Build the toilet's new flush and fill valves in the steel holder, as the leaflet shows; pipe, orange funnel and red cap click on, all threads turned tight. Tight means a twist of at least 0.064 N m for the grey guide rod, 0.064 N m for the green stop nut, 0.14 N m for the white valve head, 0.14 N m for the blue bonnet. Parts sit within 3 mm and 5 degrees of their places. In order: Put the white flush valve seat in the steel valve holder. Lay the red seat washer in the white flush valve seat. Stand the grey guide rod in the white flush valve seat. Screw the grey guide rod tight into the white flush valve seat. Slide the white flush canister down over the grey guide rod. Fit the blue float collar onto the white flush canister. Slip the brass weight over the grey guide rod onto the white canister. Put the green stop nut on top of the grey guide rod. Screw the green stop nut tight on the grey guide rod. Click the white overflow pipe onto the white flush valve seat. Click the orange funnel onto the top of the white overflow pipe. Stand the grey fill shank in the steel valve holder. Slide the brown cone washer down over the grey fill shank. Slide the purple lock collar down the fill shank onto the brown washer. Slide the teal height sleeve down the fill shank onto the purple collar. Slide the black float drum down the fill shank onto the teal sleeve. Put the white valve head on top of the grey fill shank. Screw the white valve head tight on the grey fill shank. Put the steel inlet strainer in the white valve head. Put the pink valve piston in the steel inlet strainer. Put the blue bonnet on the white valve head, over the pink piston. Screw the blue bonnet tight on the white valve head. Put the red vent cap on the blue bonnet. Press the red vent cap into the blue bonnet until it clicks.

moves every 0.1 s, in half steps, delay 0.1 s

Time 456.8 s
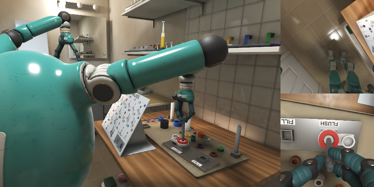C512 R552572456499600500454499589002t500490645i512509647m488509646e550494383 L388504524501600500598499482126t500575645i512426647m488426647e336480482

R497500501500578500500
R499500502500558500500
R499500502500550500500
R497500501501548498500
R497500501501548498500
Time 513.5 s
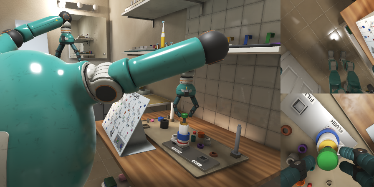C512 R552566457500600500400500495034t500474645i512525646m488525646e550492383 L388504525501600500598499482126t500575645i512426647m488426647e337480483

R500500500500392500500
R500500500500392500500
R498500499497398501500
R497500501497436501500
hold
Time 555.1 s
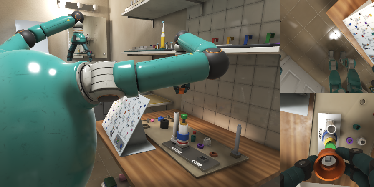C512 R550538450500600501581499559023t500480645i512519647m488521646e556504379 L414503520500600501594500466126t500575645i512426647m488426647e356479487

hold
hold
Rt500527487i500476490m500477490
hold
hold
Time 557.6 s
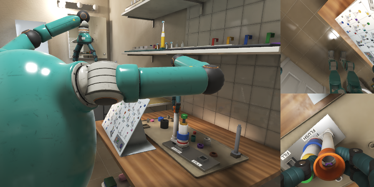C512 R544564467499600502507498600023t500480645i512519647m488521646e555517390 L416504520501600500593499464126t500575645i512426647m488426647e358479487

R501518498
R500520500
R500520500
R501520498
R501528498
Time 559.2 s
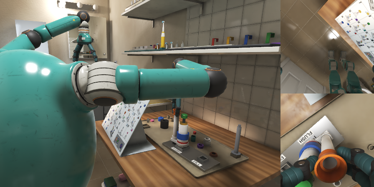C512 R544568467498600505507495600028t500479644i512522647m488525646e555519390 L416504519501600500593499464126t500575645i512426647m488426647e358479487

Rt500486500i500514499m500512500
Rt500484501i500518499m500513500
Ri500513500m500509501
Ri500505500
Rm500502500
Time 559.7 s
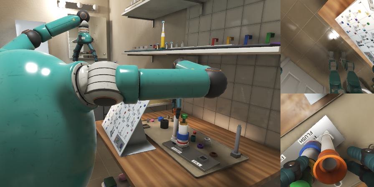C512 R544568467498600505507496600059t500462645i512538647m488537647e555519390 L416504519501600500593499464126t500575645i512426647m488426647e358479487

hold
R501498503t500499500
R501494503
R499488502
R500476500
R501462498
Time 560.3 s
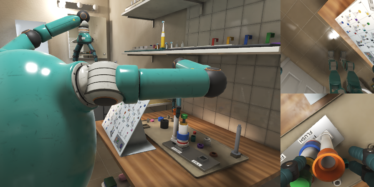C512 R544565467498600505507496600060t500461645i512538647m488538646e555517390 L416504519501600500593499464126t500575645i512426647m488426647e358479487

R508454497
R518454493
R535464485499500497500e501474487
R550474480499498493500
R567496477496484479500
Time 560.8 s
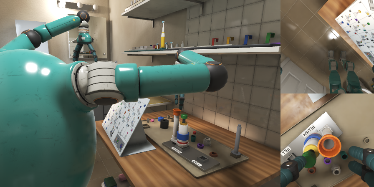C512 R550555465500600505507496600060t500461645i512538647m488538646e555511388 L416504519501600500593499464126t500575645i512426647m488426647e358479487

R579518473494468463500
R584532471495466461500
R584536471498470469500
R587534470499482482500
R592530468
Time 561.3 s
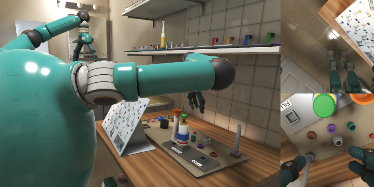C512 R575562456527596505480500598060t500461645i512538647m488538646e556511378 L416504519501600500593499464126t500575645i512426647m488426647e358479487

R593524466500500500500
R593518466499500502500
R594510464499500502500
R592504464499500502500
R582500466499500502500
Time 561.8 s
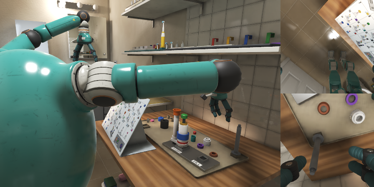C512 R599566448526596505480500598060t500461645i512538647m488538646e557512375 L416504519501600500593499464126t500575645i512426647m488426647e358479487

R569496471
R540496483500500500500
R513498495
hold
hold
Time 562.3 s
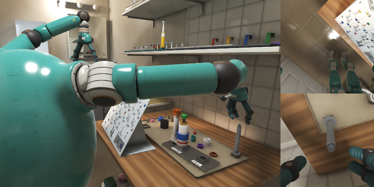C512 R611565443525597505480500598060t500461645i512538647m488538646e557513376 L416504519501600500593499464126t500575645i512426647m488426647e358479487

R500502500t500503500i500497500m500497500
R502504501t500512500i500488500m500488500
R501506503i500488500
R501506503t500512500i500488500m500488500
R501510503t500503500i500497500m500497500
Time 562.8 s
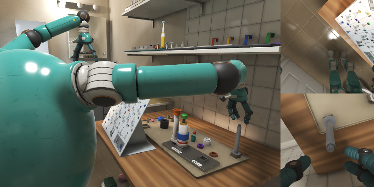C512 R612566443525597505480500598037t500473645i512527647m488527646e557513377 L416504519501600500593499464126t500575645i512426647m488426647e358479487

R503518503t500513497i500490498m500490498e500500504
R503534503t500502500i500498500m500499500
R501544503t500512497i500490498m500491498
R499542502t500497502i500501501m500500501
R500532500
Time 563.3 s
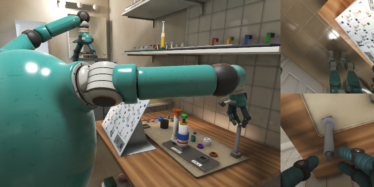C512 R612574444525597505480500598020t500483644i512519646m488520645e557516378 L416504520501600500593499464126t500575645i512426647m488426647e358479487

R500518500t500494502
R500506500
hold
Rm500501500
Rt500505500i500496500m500496500
Rt500506500i500495500m500495500
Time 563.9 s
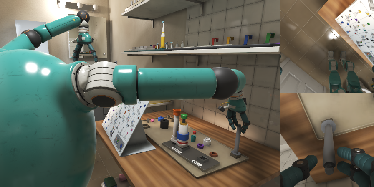C512 R612578444525597505480500598026t500478646i512521647m488521646e557517378 L416504519501600500593499464126t500575645i512426647m488426647e358479487

Ri500495500
Rt500506500i500495500m500495500
Rt500506500i500495500m500495500
Rt500506500i500495500m500495500
Rt500503500i500494500m500495500
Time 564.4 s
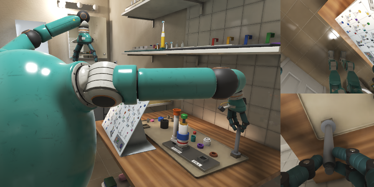C512 R612578444525597505480500598011t500486646i512514647m488514647e557517378 L416504519501600500593499464126t500575645i512426647m488426647e358479487

Rt500503498i500498499m500498499
Rt500507497i500495498m500496498
Rt500512495i500493497m500493497
Rt500512495i500492497
R500496500i500491496m500492497
R498490499m500491497
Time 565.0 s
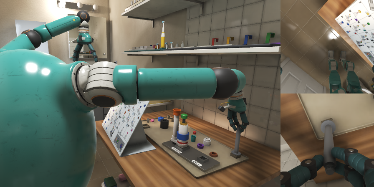C512 R612577444525597505480500598008t500488645i512513647m488513646e557517378 L416504519501600500593499464126t500575645i512426647m488426647e358479487

R497476497
R490466493501500498500m500492497
R465464485502498496500
R438470477502494496500
R415476474501492498500
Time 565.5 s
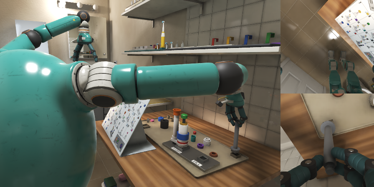C512 R602569440528596507477500597008t500488645i512513646m488512646e557510369 L416504519501600500593499464126t500575645i512426647m488426647e358479487

R404482476501492498500
R399486480498492499500
R399490482499494502500
R398496484498494504500
R399502487498494504500
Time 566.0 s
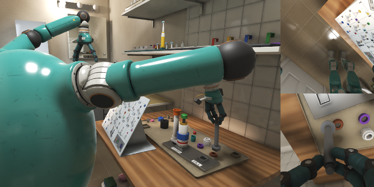C512 R577566435528596508471500596008t500488645i512513646m488512646e553499356 L416504519501600500593499464126t500575645i512426647m488426647e358479487

R411510490500496504500
R428516495499496506500
R461512499
R487504501
hold
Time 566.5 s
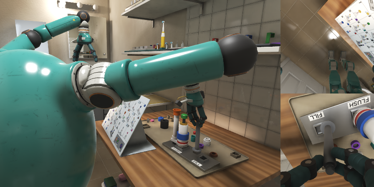C512 R561568433525597508469500595008t500488645i512513646m488512646e553498355 L416504520501600500593499464126t500575645i512426647m488426647e358479487

hold
R511500496
R520502489499500502500
R529504484498500504500
R531506483500500504500
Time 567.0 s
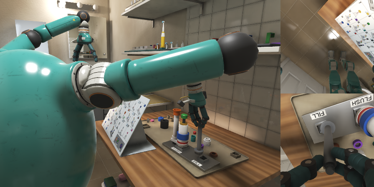C512 R566569431523597508469500595008t500488645i512513646m488512646e552496353 L416504519501600500593499464126t500575645i512426647m488426647e358479487

R523508486
R509510493
R503506497
hold
R500502500
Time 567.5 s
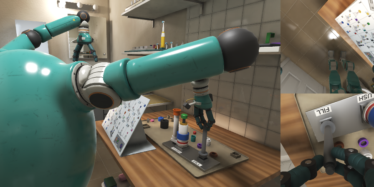C512 R568571430522597508469499595008t500488645i512513646m488512646e551495352 L416504519501600500593499464126t500575645i512426647m488426647e358479487

R500508500
R500512500
R500514500
R500512500
R500510500
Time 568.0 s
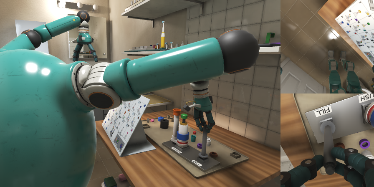C512 R568574429522597508469499595008t500488645i512513646m488512646e552496352 L416504519501600500593499464126t500575645i512426647m488426647e358479487

hold
hold
hold
R500502500t500505498i500495499m500496499
Rt500499500i500499500m500499500
R500504500t500499500i500501500m500502500
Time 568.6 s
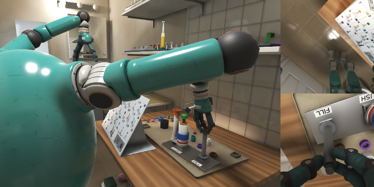C512 R568575429522597508469499595010t500487646i512514647m488513647e552497353 L416504519501600500593499464126t500575645i512426647m488426647e358479487

R500506500t500498500i500503500m500503500
Rt500497500i500504500m500504500
Rt500491500i500509500m500508500
Rt500491500i500507500
Ri500504500
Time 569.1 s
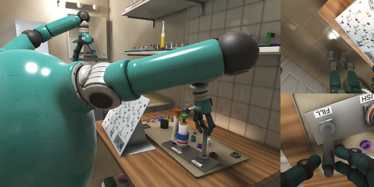C512 R568575430522597508469499595027t500478646i512522647m488521647e552497353 L416504519501600500593499464126t500575645i512426647m488426647e358479487

hold
R500496500t500497500i500503500m500503500
R500480500m500503500
R499462502
R501454503
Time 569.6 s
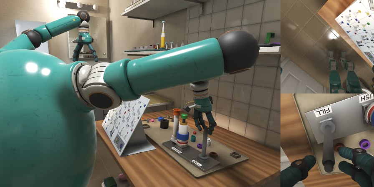C512 R568570430522597508469499595034t500474646i512525647m488525647e551495352 L416504519501600500593499464126t500575645i512426647m488426647e358479487

R504456506501502498500
R519472512
R529492519501500498500
R526516520500500500500
R517530516499500502500
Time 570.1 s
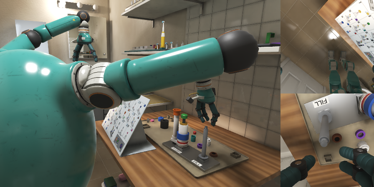C512 R574567434523597508469499595034t500474646i512525647m488525647e552498354 L416504520501600500593499464126t500575645i512426647m488426647e358479487

R508522508
hold
R500500500500500500500
hold
Rt500499500
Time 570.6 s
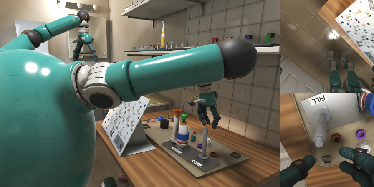C512 R574569434522597508469499595034t500474646i512525647m488525647e553500356 L416504519501600500593499464126t500575645i512426647m488426647e358479487

Rt500493502i500507502m500507502
Rt500477504i500523504m500523504
Rt500463502i500538501m500534502
Rt500460498i500539498m500540498
Ri500528496m500529496
Rt500485496
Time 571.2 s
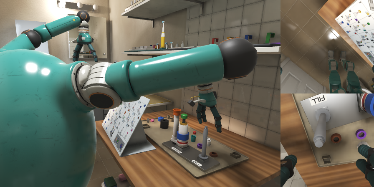C512 R574569434522597508469499595114t500434648i512565649m488564649e553500356 L416504519501600500593499464126t500575645i512426647m488426647e358479487

hold
hold
R510484513501500498500t500504500i500497500m500497500
R519472528502500496500t500512500i500488500m500489500
R518488543500502500500t500512500m500489500e511526540 Le500500500
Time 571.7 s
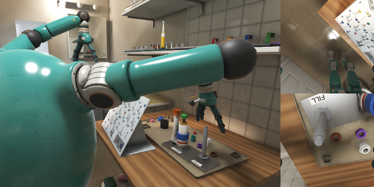C512 R576567436523597508469499595126t500428646i512571647m488571647e554501358 L416504519501600500593499464126t500575645i512426647m488426647e358479487

R516514553498506506500t500510499i500491499m500490499
R514546558494510513500t500507499i500491499m500490499
R514574554494512519500t500506499i500490499m500490499
R516592539495510522500t500505500i500489500m500488500
R519598521496510520500t500506500i500488499m500487498
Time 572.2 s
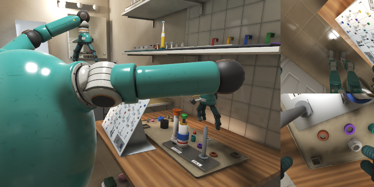C512 R580580451510599502477500597091t500443645i512552647m488551646e557517376 L416504520501600500593499464126t500575645i512426647m488426647e358479487

R525600498495506515500t500507500i500488494m500487493
R528596480498502510500t500508500i500488489m500487487
R529584469499502506500t500509499i500487486m500489487
R525564467500500504500t500509495i500496493m500496493
R516534479t500509492i500496494m500497496
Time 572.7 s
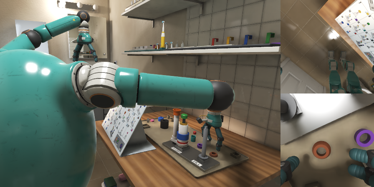C512 R587604446500600500481500598060t500456644i512533633m488532632e556529380 L416504519501600500593499464126t500575645i512426647m488426647e358479487

R505510493t500510488
R500500500t500510492i500500499m500500499
Rt500505500i500498499m500498499
Rt500499500i500499500m500500499
Rt500500496
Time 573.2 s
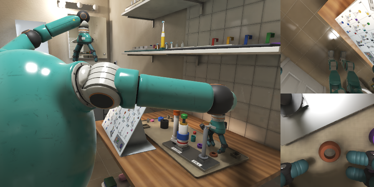C512 R587606445500600500480500598047t500467635i512531631m488531631e556529379 L416504519501600500593499464126t500575645i512426647m488426647e358479487

R499504502t500500498m500499500
R498514506t500503498i500496498m500497499
R498524506t500500499i500500499m500500501
R499532502t500501497i500501500
R499532502t500500498m500502501
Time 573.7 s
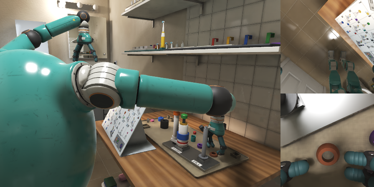C512 R587609446500600500480500598045t500468631i512529630m488530630e555532381 L416504520501600500593499464126t500575645i512426647m488426647e358479487

R500526500m500501500e497508507
R500516500e500500504
hold
hold
hold
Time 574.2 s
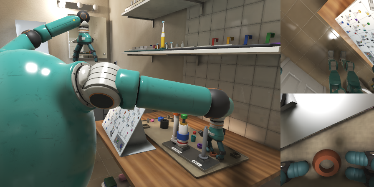C512 R587614446500600500480500598046t500468630i512530630m488531630e555533382 L416504520501600500593499464126t500575645i512426647m488426647e358480487

hold
hold
Ri500501501
R498502499
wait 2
Rt500507500i500495500m500495500
hold
Rm500495500
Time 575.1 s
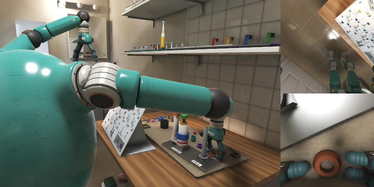C512 R587614446500600500480500598038t500473630i512528630m488528630e555533382 L416504520501600500593499464126t500575645i512426647m488426647e358479487

R501502498t500503500i500495500m500495500
Rt500502500i500495500m500495500
Rm500495500
Rt500502499i500495500m500495500
Rt500497499i500495500m500501500
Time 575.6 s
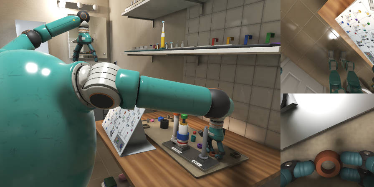C512 R587614446500600500480500598030t500475630i512522630m488523631e555533382 L416504519501600500593499464126t500575645i512426647m488426647e358479487

Rt500499500i500500501m500499500
Rt500502499i500500499m500499499
Rt500504499m500498500
Ri500499500
R500502500t500503499i500498500m500497499
hold
Ri500497499
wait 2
R500494500
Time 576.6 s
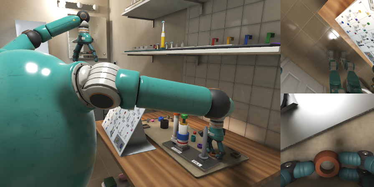C512 R587614446500600500480500598030t500475629i512522630m488522630e555533381 L416504519501600500593499464126t500575645i512426647m488426647e358479487

R500486500
R501482503
R501478503
R498464504
R495448507
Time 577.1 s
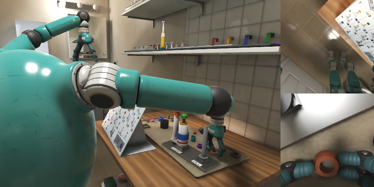C512 R587607447500600500480500598029t500475629i512522630m488522630e556530380 L416504519501600500593499464126t500575645i512426647m488426647e358479487

R492428508
R491416507500496500500
R490408502500494500500
R488408497499492502500
R486412487499488502500
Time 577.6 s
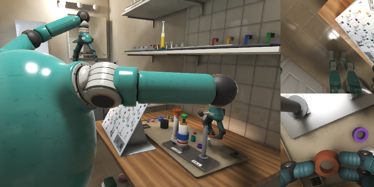C512 R584583447500600500475500597029t500475629i512522630m488522630e557520377 L416504519501600500593499464126t500575645i512426647m488426647e358479487

R484420476500484500500
R482438462500480500500
R476458450497478501500
R469470452497482501500
R465474461499486502500
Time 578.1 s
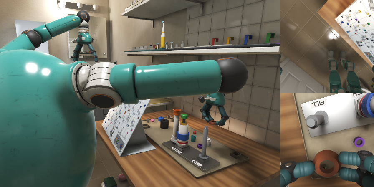C512 R578570437501600500459500591029t500475629i512522630m488522630e556508365 L416504519501600500593499464126t500575645i512426647m488426647e358479487

R477484477
hold
R499502502
hold
R498500499
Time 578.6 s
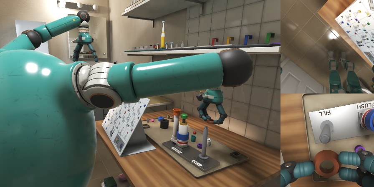C512 R575568434500600500457500590029t500475629i512522630m488522630e555505361 L416504520501600500593499464126t500575645i512426647m488426647e358480487

R490502493
R481506489
R473510486497500501500
R471512485
R482518490
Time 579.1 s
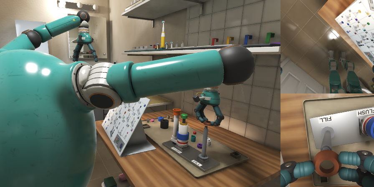C512 R570570431500600499457501590029t500475629i512522630m488522630e554503358 L416504519501600500593499464126t500575645i512426647m488426647e358479487

R495524496
R500524500
R500526500
R500530500502500496500
R500534500505500489500
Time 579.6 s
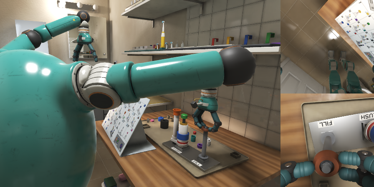C512 R569578430501600499457501590029t500475629i512522630m488522630e555504358 L416504519501600500593499464126t500575645i512426647m488426647e358479487

R500530500509500480500
R500526500512498472500
R498524499515498470500
R498524499515500470500
R498524499515500470500
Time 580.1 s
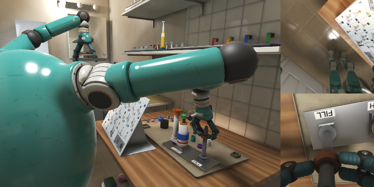C512 R569585431527595511457502590030t500475629i512522630m488522630e553501354 L416504519501600500593499464126t500575645i512426647m488426647e358479487

R498526499515498471500
R498542499509498480500
R500558500504500491500
R501568503
R502564501t500502500i500497499m500498500e508538512
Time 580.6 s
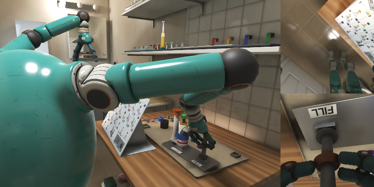C512 R569599431538591517457501590027t500477629i512521630m488520629e555508355 L416504519501600500593499464126t500575645i512426647m488426647e358480487

R501546498e505524513
R502522501i500498500m500500501
R500512500t500501500
hold
hold
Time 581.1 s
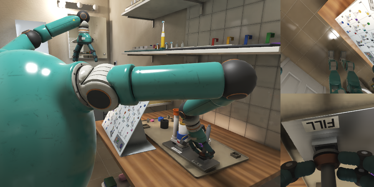C512 R569604431539591517457501590027t500476630i512521630m488519630e555512357 L416504519501600500593499464126t500575645i512426647m488426647e358479487

hold
R497500497t500502500i500497499m500499500
R492500494
R492500494
Rt500502499i500497499m500499500
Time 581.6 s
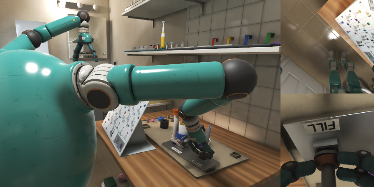C512 R568604430539591517457502590025t500477630i512520630m488519630e555511356 L416504519501600500593499464126t500575645i512426647m488426647e358479487

hold
Rt500502499i500499500m500499500
Rm500499500
Ri500499501
Rt500505501i500496501m500496501
hold
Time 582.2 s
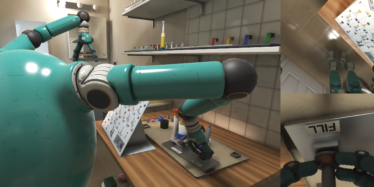C512 R568604430539591517457502590020t500480629i512517630m488517630e555511356 L416504519501600500593499464126t500575645i512426647m488426647e358479487

Rt500500501i500501500m500495500
R502502501t500500499i500499499m500500499
Rt500500499i500500499m500501499
R502500501t500499500i500501501m500502500
R500494500t500498500i500503500m500503500
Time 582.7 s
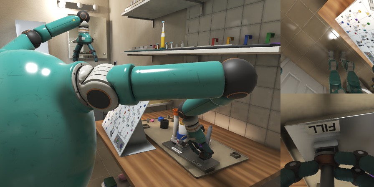C512 R568604430539591517457502590019t500481629i512517631m488516631e555511356 L416504519501600500593499464126t500575645i512426647m488426647e358480487

R500488500t500496500i500504500m500504500
R493478501501500498500t500492501i500508500m500509500
R486466503t500491500i500510500m500512500
R477456499501500498500t500493500
R473452493501500498500m500505500
